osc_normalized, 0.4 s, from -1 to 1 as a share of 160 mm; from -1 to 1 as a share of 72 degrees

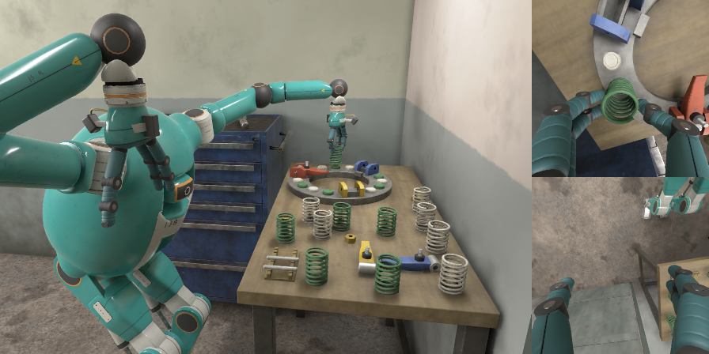R 328 -418 1069, 0 0 -100, 0 100 0, 126, tips 0 -75 146, 12 74 147, -12 74 147. L 508 616 910, 0 2 -100, -32 -95 -1, 42, tips 0 30 145, 12 -29 147, -12 -28 147. Base. Camera 692 -903 1287, -29 91 -31, 95 30 -2

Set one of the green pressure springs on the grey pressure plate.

[0.000, 0.000, 0.000, 0.000, 0.000, 0.000, -1.00, 0.000, 0.000, 0.000, 0.000, 0.000, 0.000, 0.000, 0.000, 0.000, 0.006, 0.004, -0.097, 0.001, 0.008, 0.001, 0.58, 0.000, 0.000, 0.000, 0.000, 0.000, 0.000, 0.000, 0.000, 0.000, 0.000, 0.000, 0.000]
